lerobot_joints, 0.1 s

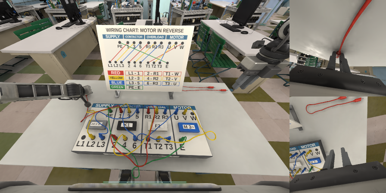R joints 99 75 -93 100 -87 95 -155, 411 -400 215, 0 0 -100, 0 -100 0, 21. L joints 83 55 -122 89 -150 46 102, 549 398 16, 59 30 -75, -45 89 0, 12. Torso joints 429. Base. Head 0 50. Camera 116 -1 497, 64 0 -77, 0 -100 0
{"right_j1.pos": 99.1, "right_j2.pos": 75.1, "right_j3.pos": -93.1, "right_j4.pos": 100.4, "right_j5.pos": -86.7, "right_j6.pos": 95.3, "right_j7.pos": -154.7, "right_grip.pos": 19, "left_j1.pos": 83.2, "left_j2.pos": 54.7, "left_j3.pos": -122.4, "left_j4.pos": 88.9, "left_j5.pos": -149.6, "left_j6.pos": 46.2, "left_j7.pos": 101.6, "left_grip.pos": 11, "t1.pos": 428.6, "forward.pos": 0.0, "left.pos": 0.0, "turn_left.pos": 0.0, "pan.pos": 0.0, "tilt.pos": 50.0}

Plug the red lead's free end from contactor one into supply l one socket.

{"right_j1.pos": 99.1, "right_j2.pos": 75.0, "right_j3.pos": -93.1, "right_j4.pos": 100.4, "right_j5.pos": -86.7, "right_j6.pos": 95.4, "right_j7.pos": -154.7, "right_grip.pos": 19, "left_j1.pos": 83.2, "left_j2.pos": 54.6, "left_j3.pos": -122.5, "left_j4.pos": 88.8, "left_j5.pos": -148.9, "left_j6.pos": 46.0, "left_j7.pos": 101.1, "left_grip.pos": 6, "t1.pos": 428.4, "forward.pos": -0.2, "left.pos": 0.0, "turn_left.pos": 0.0, "pan.pos": -0.1, "tilt.pos": 50.0}
